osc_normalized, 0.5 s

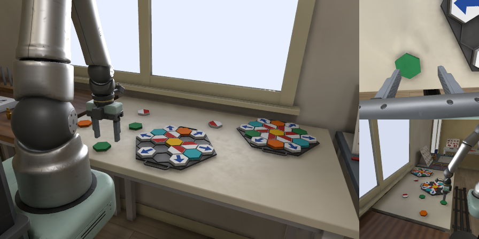R 346 95 893, 0 -1 -100, 4 -100 1, 68. Base. Camera -302 -412 1295, 86 33 -39, 37 -93 3

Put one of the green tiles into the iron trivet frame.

[-0.013, 0.139, -0.028, 0.002, 0.000, 0.007, -0.23, 0.000, 0.000, 0.000]
